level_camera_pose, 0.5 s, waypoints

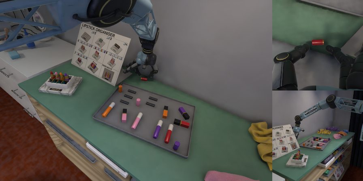R 96 526 787, 3 98 18, -97 -1 25, 48, tips 0 -37 176, 30 125 157, 0 34 179, -30 123 159. Camera 581, 5 65 76, 100 -8 0
R524631447503598518403499525048t500500500i500500500m500500500r500500500

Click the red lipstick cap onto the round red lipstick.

R524633448504598518404499528048r500503497
